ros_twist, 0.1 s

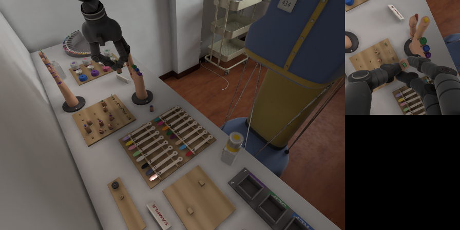R 742 -270 1012, -10 -22 -97, -91 42 0, 0, tips 0 -13 174, 15 17 178, -15 -4 172. Base. Camera 853 332 1365, -32 -58 -75, -85 53 -5

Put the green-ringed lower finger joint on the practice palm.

twist: {linear: {x: -0.177, y: -0.082, z: 0.003}, angular: {x: -0.06, y: 0.06, z: -0.14}}
gripper: {position: 0.000}
thumb: {thumb_x: 0.000, thumb_y: 0.000, thumb_z: 0.000}
index: {index_x: 0.000, index_y: 0.000, index_z: 0.000}
middle: {middle_x: 0.000, middle_y: 0.000, middle_z: 0.000}
cmd_vel: {linear: {x: 0.000, y: 0.000}, angular: {z: 0.00}}
